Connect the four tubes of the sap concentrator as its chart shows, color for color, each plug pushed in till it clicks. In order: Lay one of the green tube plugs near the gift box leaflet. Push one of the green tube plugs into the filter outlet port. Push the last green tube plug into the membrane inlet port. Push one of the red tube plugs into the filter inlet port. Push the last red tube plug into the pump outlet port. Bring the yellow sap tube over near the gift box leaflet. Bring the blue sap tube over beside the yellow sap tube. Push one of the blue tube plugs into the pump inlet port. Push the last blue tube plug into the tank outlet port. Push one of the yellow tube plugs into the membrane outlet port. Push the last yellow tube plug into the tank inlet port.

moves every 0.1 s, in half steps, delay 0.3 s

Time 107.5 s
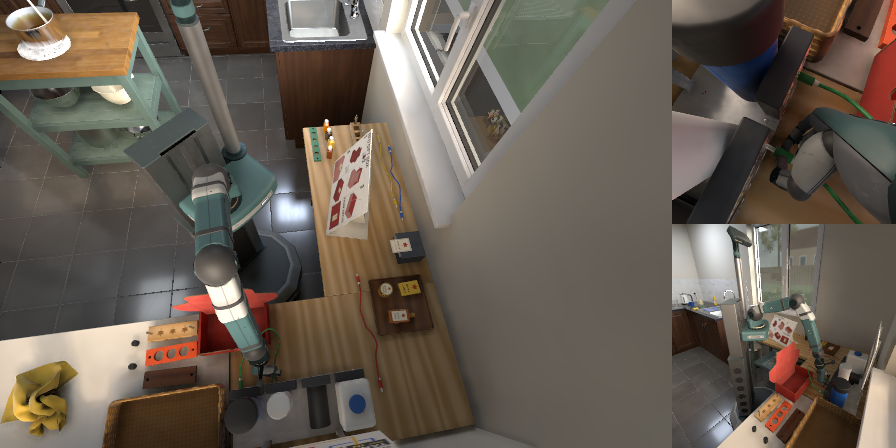C563 R460812250566570473426567495001t517534606i519557607m506545563e435679309

hold
hold
hold
hold
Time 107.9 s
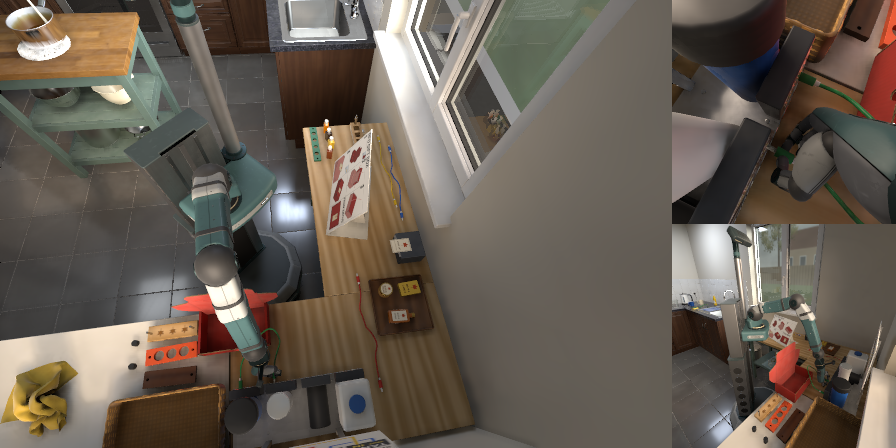C563 R460811250566570472426567495001t517534606i518557608m506545563e435679309

hold
hold
hold
hold
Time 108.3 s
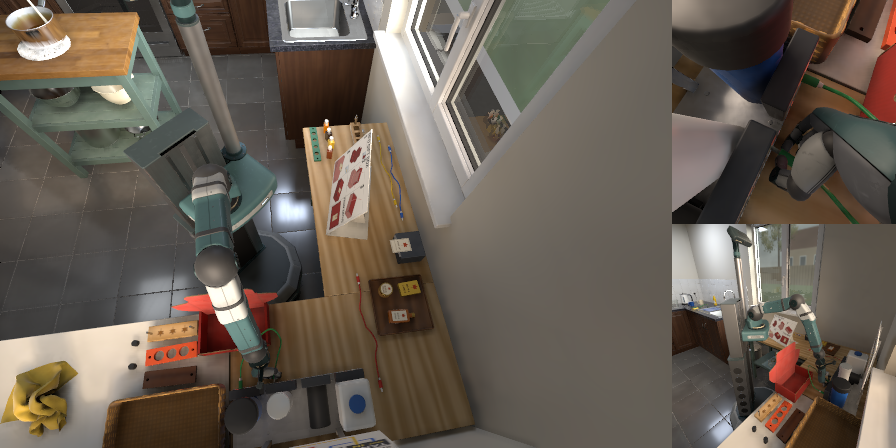C563 R460812249566570473426567495001t518534606i518557608m506545563e435679309

hold
hold
hold
hold
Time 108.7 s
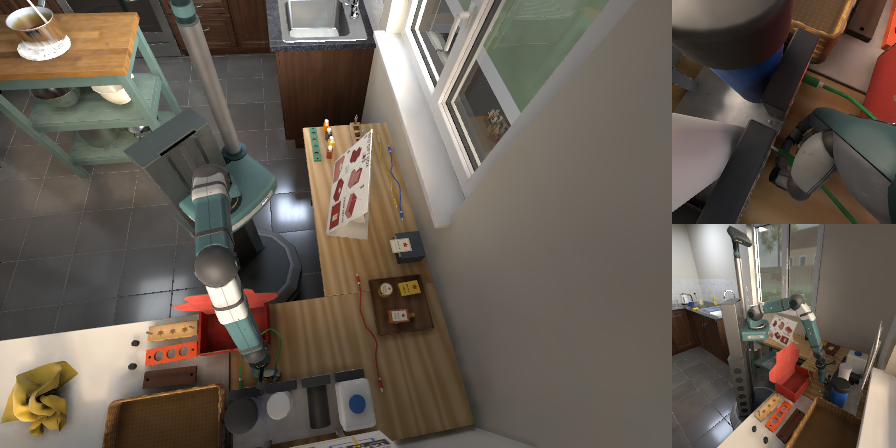C563 R461812249566570473426567495001t518534606i518557608m506545563e435679309

hold
hold
R500498500
R499498506
R501498510
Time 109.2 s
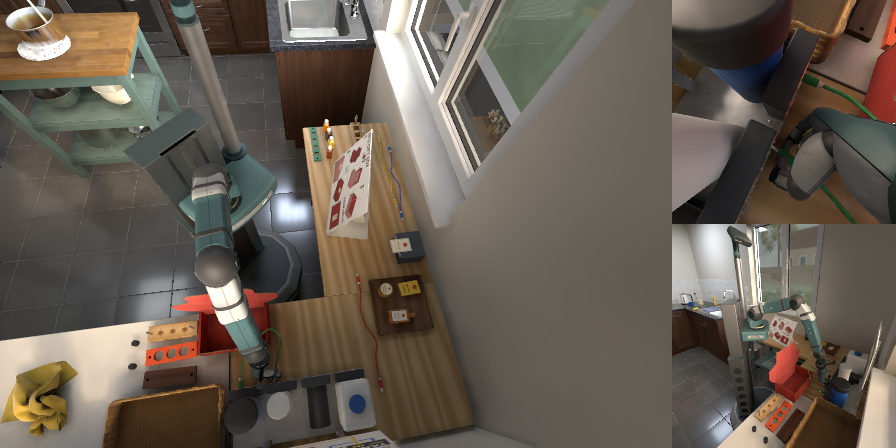C563 R461812249566570473426567495001t518534606i518557608m506545563e435679309

R503500511
hold
hold
hold
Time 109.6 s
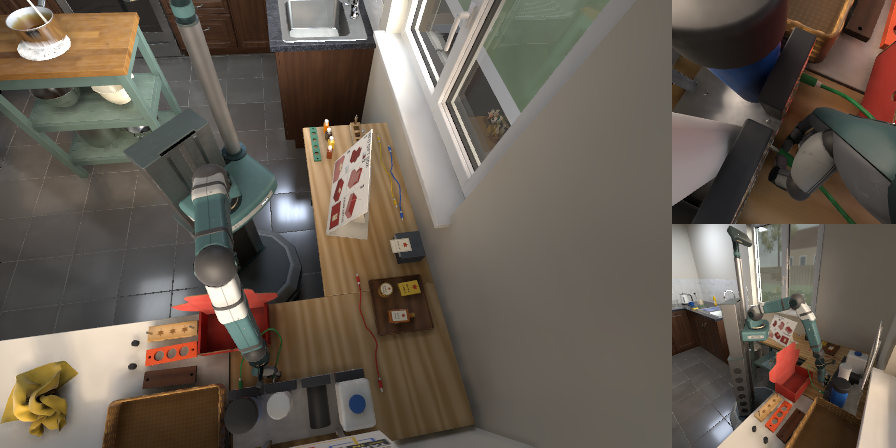C563 R461811250566570472426567495001t519534606i518557608m506545563e436678310

hold
hold
hold
hold
R504500497t502513494
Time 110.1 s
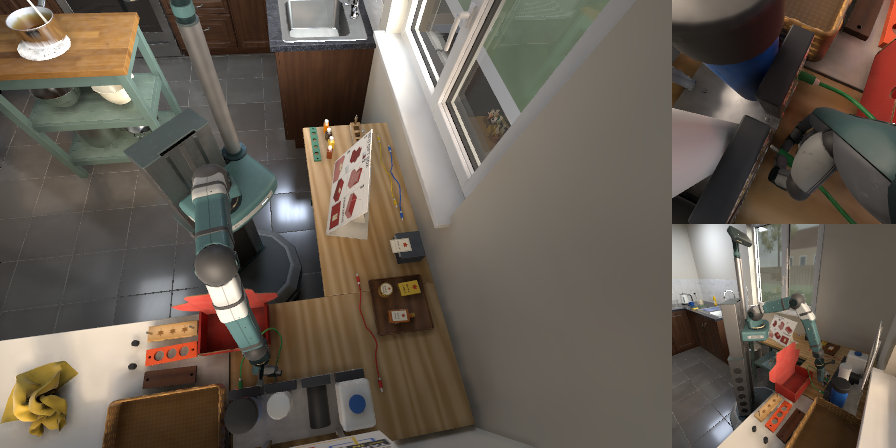C563 R461811251566570473426567495001t519534606i519557608m506545563e436678310

R506500494500500500500
R504500493
R502498492
R501498494
R501500494
hold
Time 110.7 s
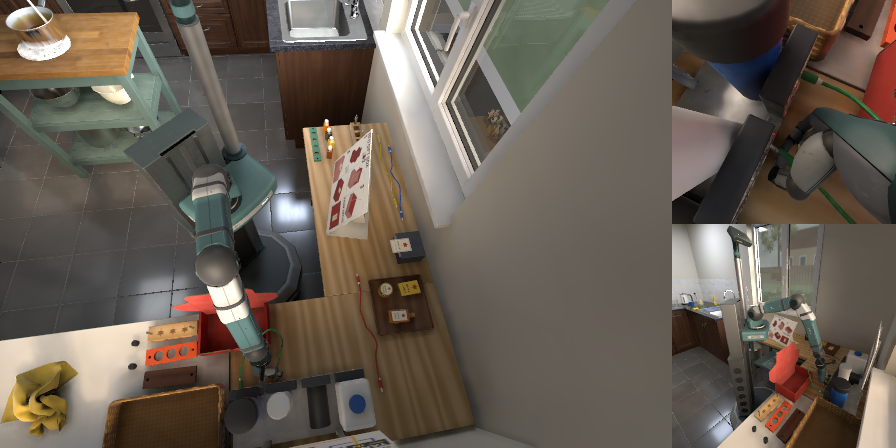C563 R462812249566570473426567495001t519534606i518557608m506545563e436679309

hold
hold
hold
hold
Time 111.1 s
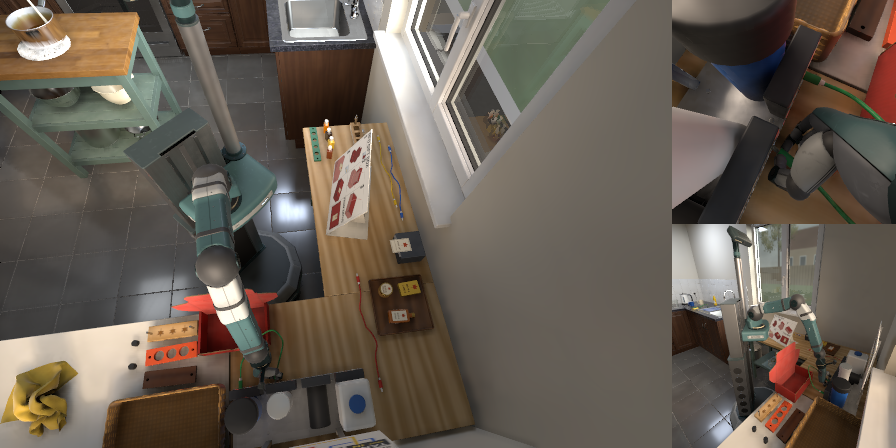C563 R462812249566570473426567495001t519534606i518557608m506545563e436679309

R498498495t501513493i503486490
R496498495
R494496494
R493496492
R494496490
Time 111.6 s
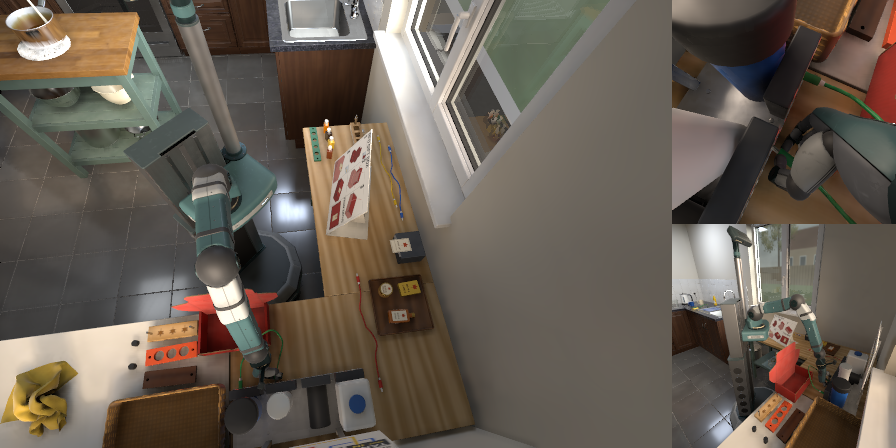C563 R461812249566570473426567495001t519534606i519557608m506545563e436679309

R496496491
R499498490
R500498488
hold
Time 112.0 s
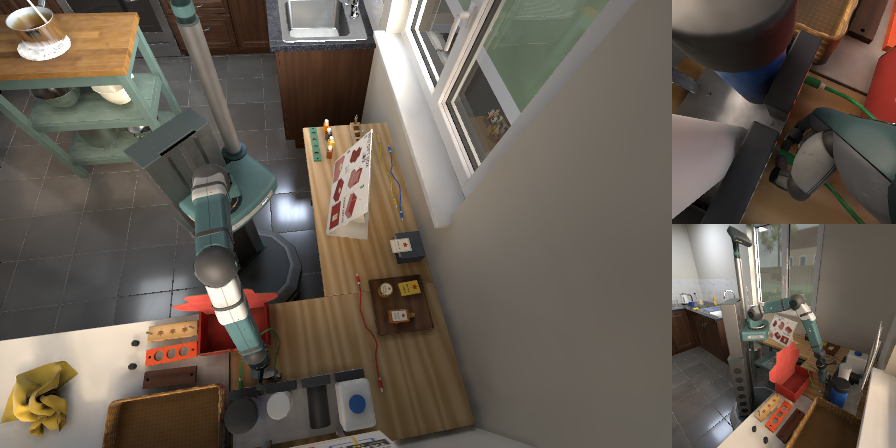C563 R460811248565571473426567495002t518534606i519557608m506545563e435679309

hold
hold
hold
Rt501507497i501492496
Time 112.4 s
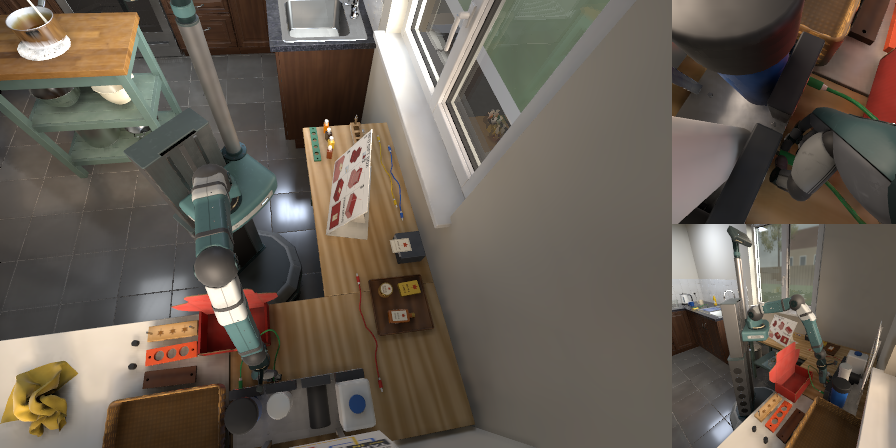C563 R461811247565570473426567495002t517534606i519557608m506545563e435680309

R497498496t501500500i500499500
R498498499t500498500i500502500
R498498504t500496500i500504499
R498502517t500494499i499507499m500499503
R500504530t500495500m500499507
R500504532t500499500m500499508
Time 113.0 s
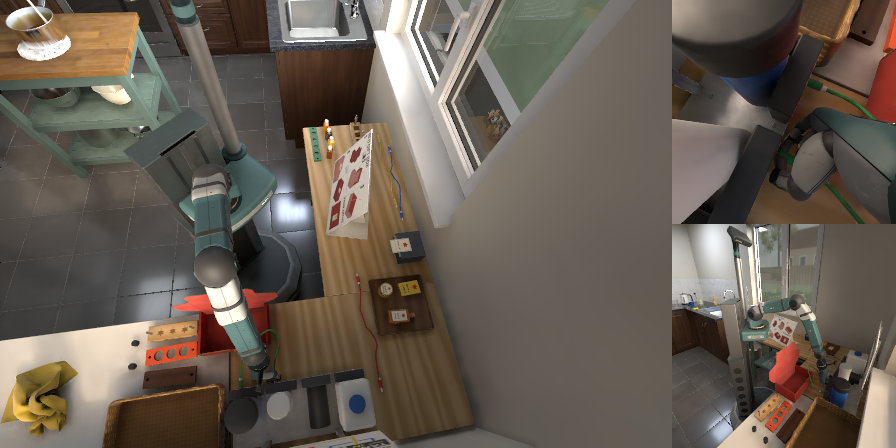C563 R460811247566570472426567495004t517533607i519558608m506545563e435679309

R501504530t500505500i500495500m500500509
R502504517i500495500
Rt500505500i500495500m500500503
R502502496i500495500
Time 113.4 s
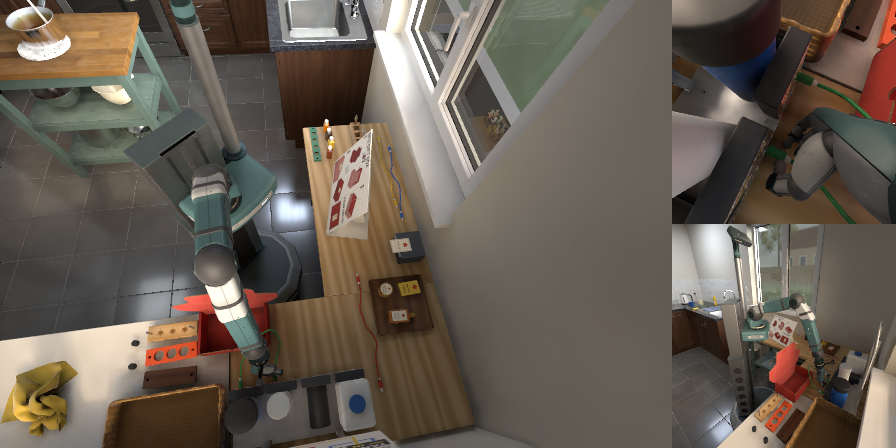C563 R460812253566570472426567495011t517528606i518564608m506543570e436677310

Rt500498500i500495500
R501500498t500496500i500495500
Ri501495500
Rt500502499i500499499
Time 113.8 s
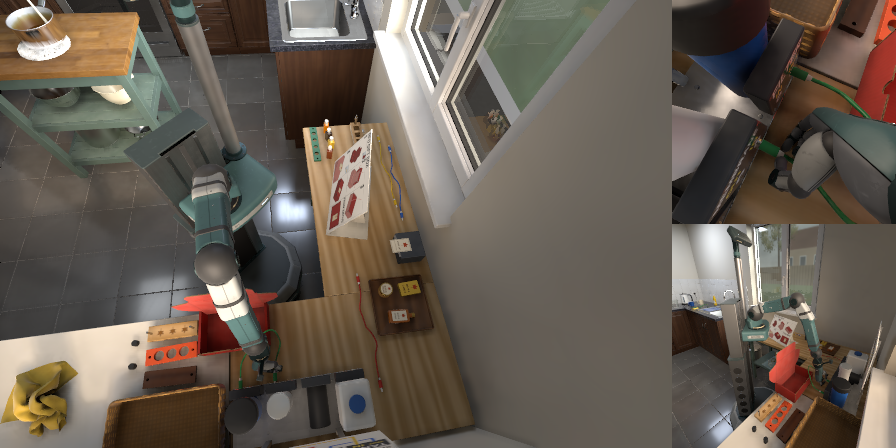C563 R460812254566570473426567495002t517533607i518557608m506543574e436678310

Rt501507498i501496497m500500498
Rt502511496i502493495m500500497
Rt502512495i502490494m500500497
Rt501509496i501491495m500500497
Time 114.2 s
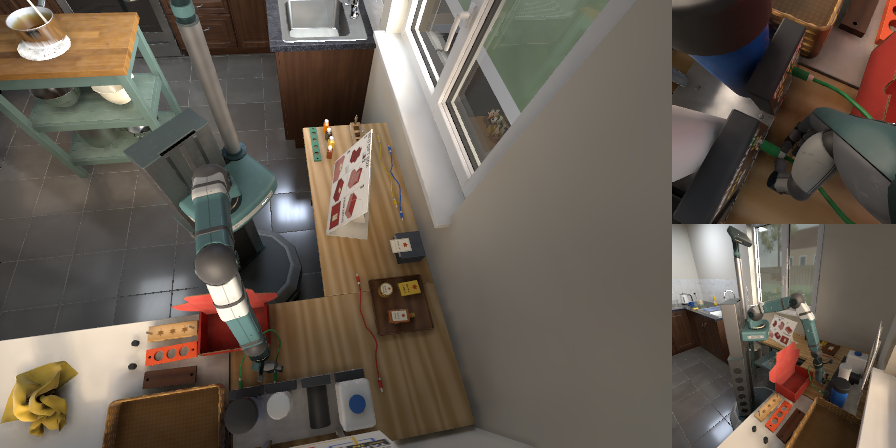C563 R460812254566570473426567495002t517532606i519554608m506543574e436678310

Rt501509496m500500497
R498502499t501506498i501493497m500500497
R496504498m500500497
R498504495i500493496m500500497
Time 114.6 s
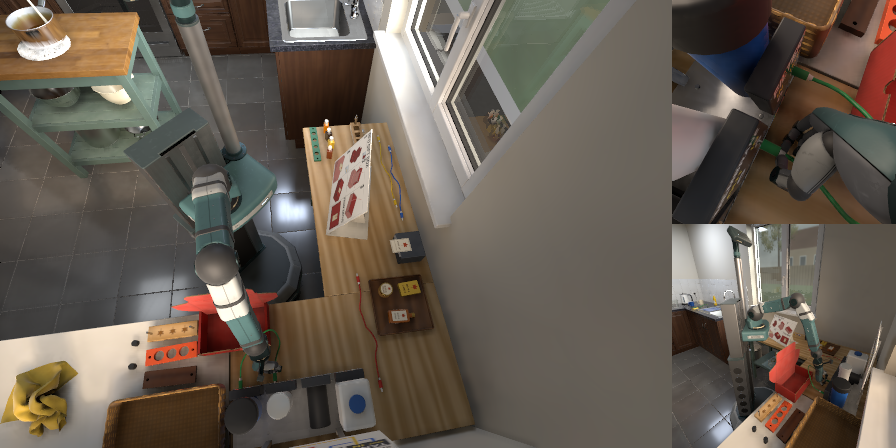C563 R460812254566570473426567495000t517535605i520553608m506543570e436678310

R500502491t501508497i500492495m500500497
R501498489t501509496i500490494m500500497
R503498486t502510495i501489494
R506496481t503512494i500488492m500501498
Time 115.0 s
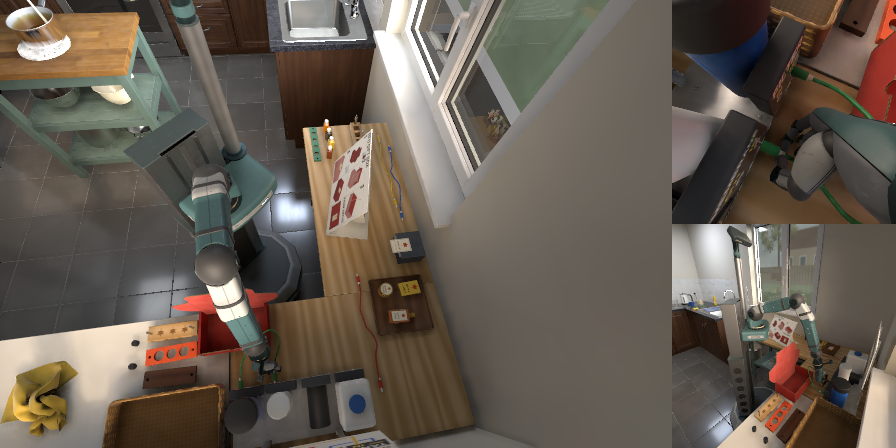C563 R460813253566570473426567495000t517535606i520553608m506543566e436678310

R508494477t502513493i499487491
R509494475t504514493i502486490m500501499
R507494474i503486491
R508494473
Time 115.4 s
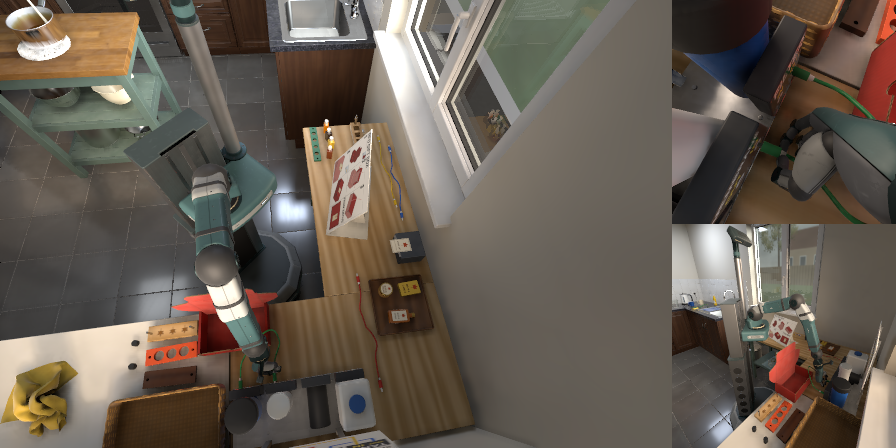C563 R460813253566571473426567496000t515536605i520553608m506544563e436679309

hold
R509494475
hold
hold
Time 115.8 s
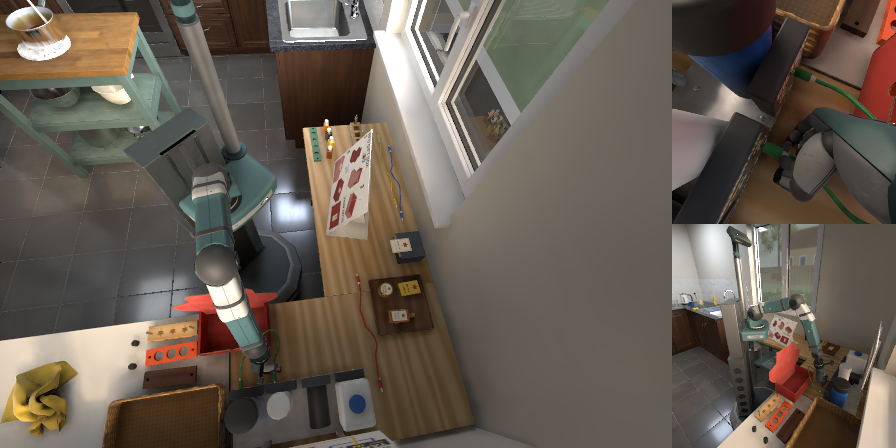C563 R460813252565571473426567496000t514536605i519553608m506545563e436679309

R507494479
R507494483
R506494485
R507492483
R508490482
R510490478
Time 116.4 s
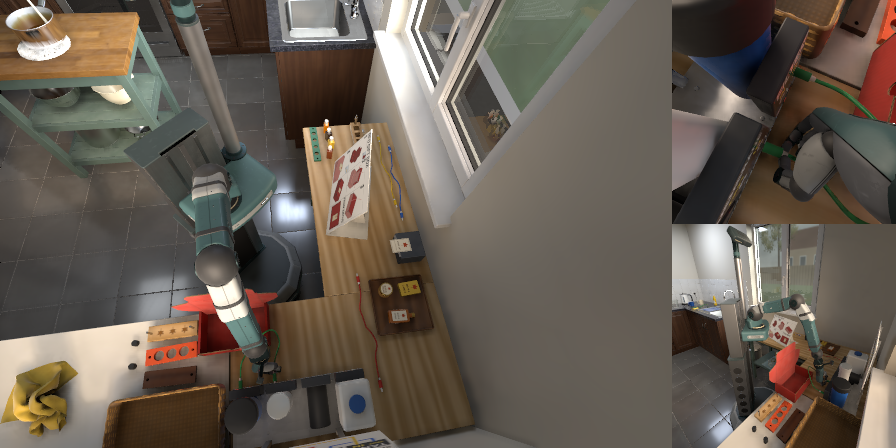C563 R460813252566570473426567496000t514537605i519553608m506545563e436679309

R509492475
R510494474
R509492471
R510494474
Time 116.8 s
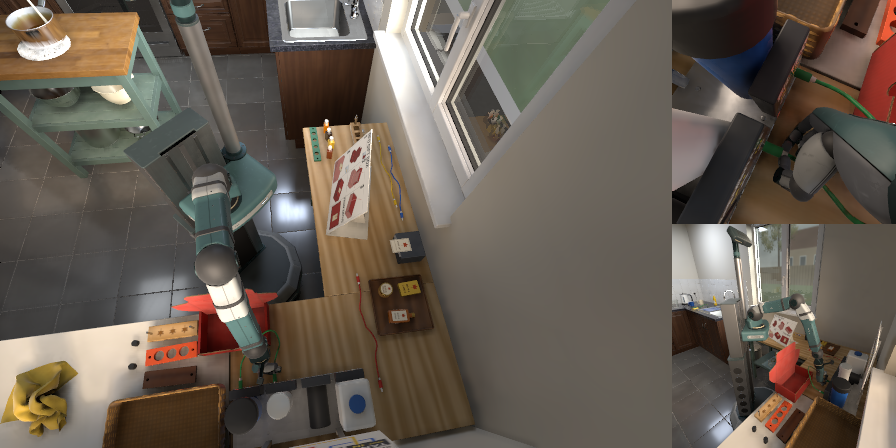C563 R460812252565571473426567496000t514537605i519554608m506545563e436679309

R510494474
hold
hold
R505496482
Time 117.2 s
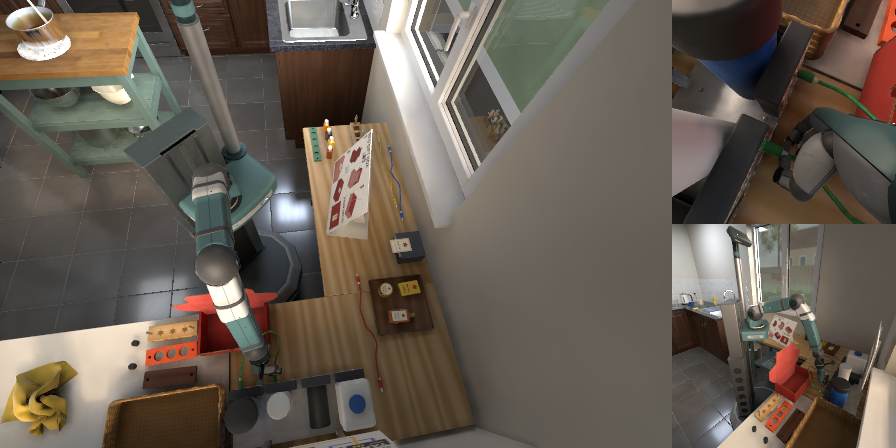C563 R461812251565571473426567496000t514537605i519554608m506545563e436679309

R502498492t505513494
R502498496t504508496i502492494m500500502
R498496499t503499501i500504498m500500504
R486482508t502492502i498512499m500499510
R473462519499498502500t502490503i498513500
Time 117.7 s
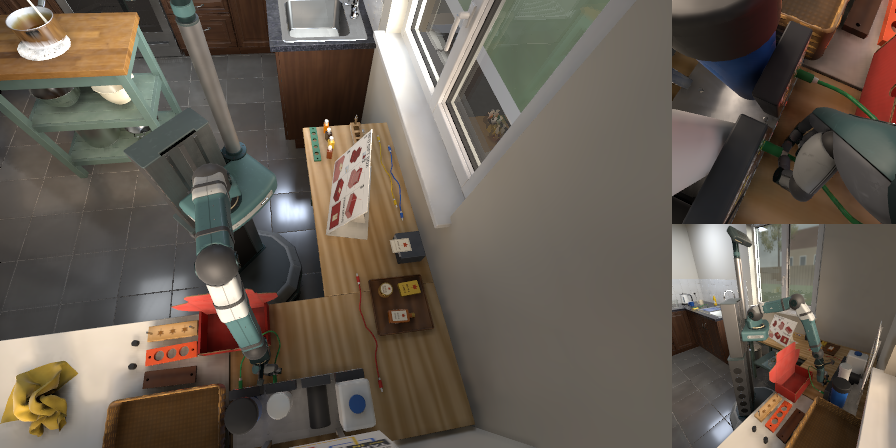C563 R461812251566570472426567495000t515536605i519553608m506545563e436679310

R477440533498490504500m500500507
R496422541495478504500t500497499i499503500
R524416543492464507500
R545422543488452509500t500501499i500499500
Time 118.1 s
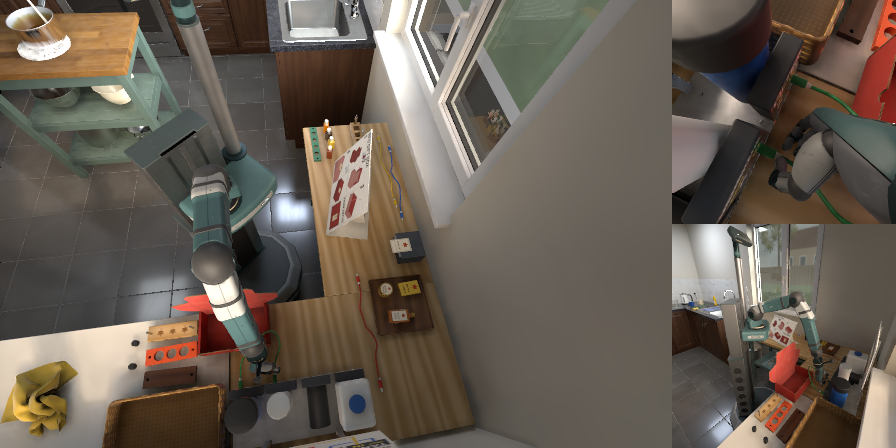C563 R457807254566570473426567494011t517528608i518566607m506544572e433670312

R556444540487442511500
R562468537484436512500
R563488535483434514500
R564496533482434515500
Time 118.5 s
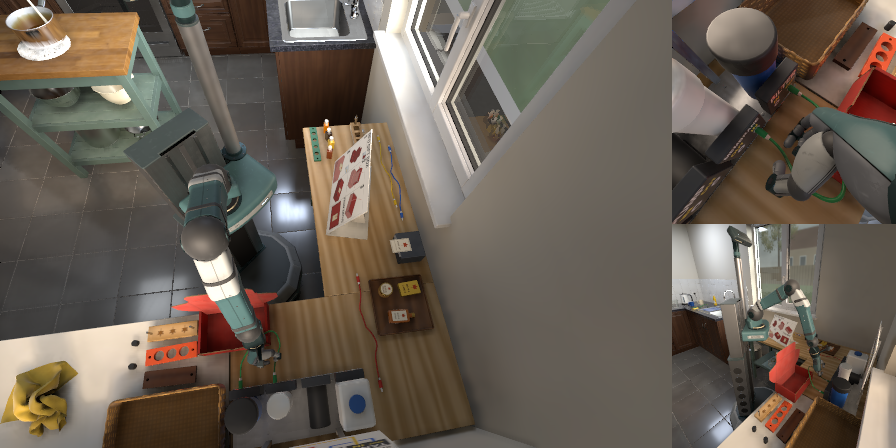C563 R462790264568573487428561467013t517527606i517567607m507544575e435656322

R564500533482434515500
R564500533481436514500
R564500533479436513500
R563500535478436515500
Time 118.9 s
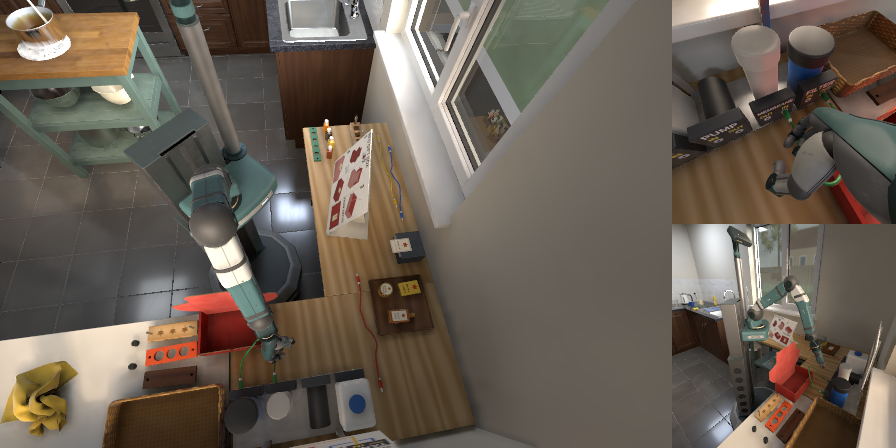C563 R475787272560580510448547429013t517527607i517566608m506544575e441654326

R563500535478436515500
R563502535478436515500
R564502538477438517500
R564500538475438516500
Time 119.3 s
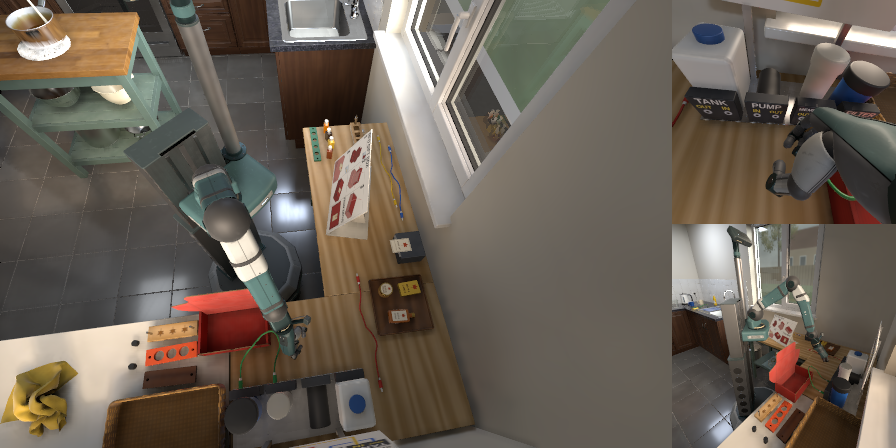C563 R487788280542588521485530406013t517527607i517566608m507544575e447655329

R563502539473438515500
R563504539473438515500
R563508539473440515500
R562510541471440516500
